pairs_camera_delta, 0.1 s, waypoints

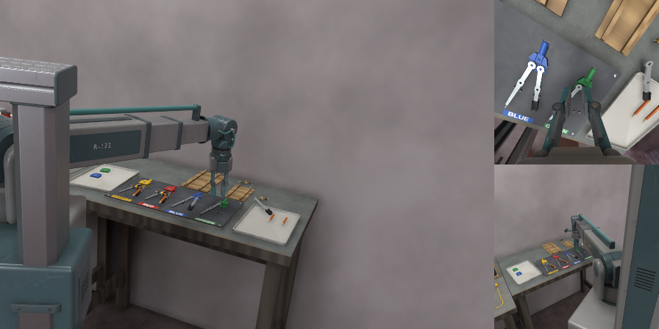R -97 91 1435, -9 92 39, 97 0 23, 19. Base. Camera 607, 13 -94 -31

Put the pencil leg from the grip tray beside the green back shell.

position x=+91 y=+7 z=+18 rotation rx=+3.6 ry=-9.0 rz=-4.5 | base forward=+0 left=+0 turn_left=+0.0
